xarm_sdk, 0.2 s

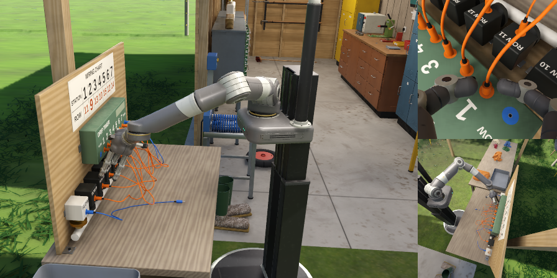R 737 50 269, 44 -69 -58, 16 69 -70, 24, tips 0 -24 158, 30 124 158, 0 22 160, -30 124 158. Base. Camera 589 1739 1005, -15 -91 -38, -99 15 3
arm.set_servo_cartesian([737.1, 49.8, 269.2, -129.3, 24.5, -166.1])
arm.set_gripper_position(131)
arm.move_thumb(0.0, -24.4, 157.7)
arm.move_index(30.3, 123.6, 158.1)
arm.move_middle(0.0, 22.4, 160.4)
arm.move_ring(-30.3, 124.0, 157.6)
base.move(0.0, 0.0, 0.0)

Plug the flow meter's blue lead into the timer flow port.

arm.set_servo_cartesian([729.7, 58.6, 277.2, -129.3, 24.5, -166.1])
arm.set_gripper_position(120)
arm.move_thumb(0.0, -24.2, 158.0)
arm.move_index(30.3, 124.9, 156.9)
arm.move_middle(0.0, 22.0, 160.4)
arm.move_ring(-30.3, 124.6, 157.1)
